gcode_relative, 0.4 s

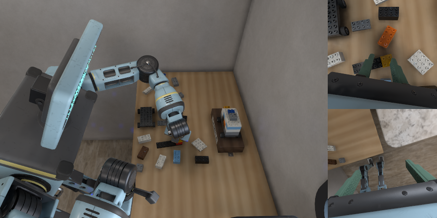R 377 -211 295, 0 0 -100, 0 -100 0, 110. L 521 238 63, -3 48 -88, 96 -23 -15, 40. Base. Camera 502 -498 1066, -4 67 -74, 100 6 0

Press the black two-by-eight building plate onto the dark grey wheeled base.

T2 G91 G1 X-17.1 Y-3.0 Z4.8 A-7.4 B4.2 C-20.6 S32.7
